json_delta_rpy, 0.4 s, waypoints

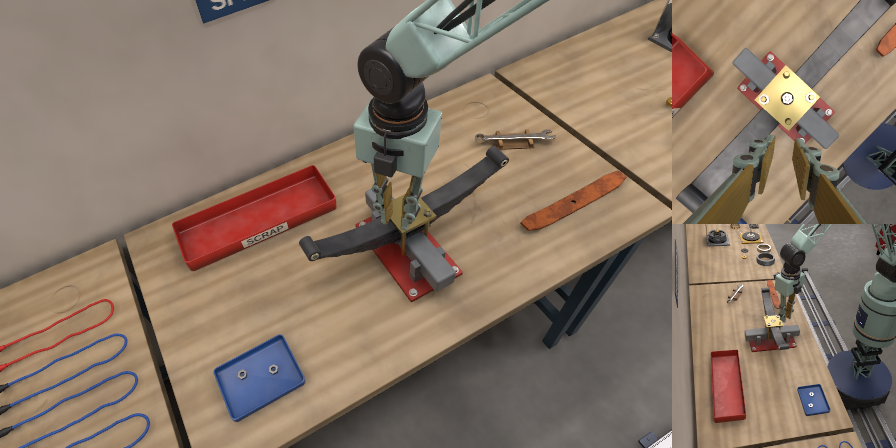R 706 215 228, 0 -1 -100, -83 -56 0, 28. Base. Camera 224 538 960, 57 -23 -79, -48 -87 -9

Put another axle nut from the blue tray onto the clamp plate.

{"arm": {"position": {"x": -27.1, "y": 145.5, "z": 2.8}, "rotation": {"roll": 0.2, "pitch": 0.1, "yaw": 23.7}}, "base": {"forward": 0.1, "left": 0.1, "turn_left": 0.0}}
